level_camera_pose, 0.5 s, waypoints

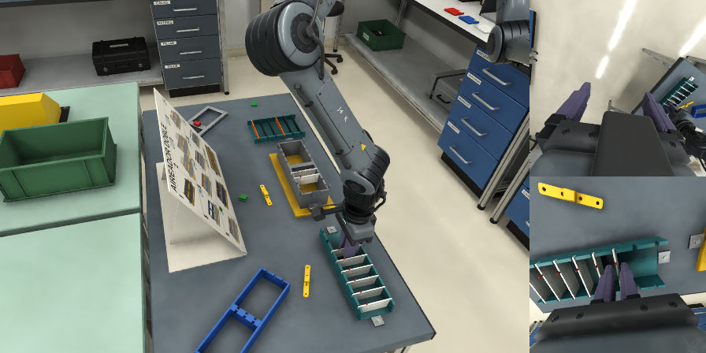R 210 746 563, 0 100 0, -26 0 97, 14. L 588 477 587, 0 100 0, -83 0 -55, 94. Base. Camera 1631, 1 67 74, 100 -1 0
R553687391500600500474500597014 L647619397500600500417500445094 B500500500

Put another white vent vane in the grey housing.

R552686391500600500474500597003
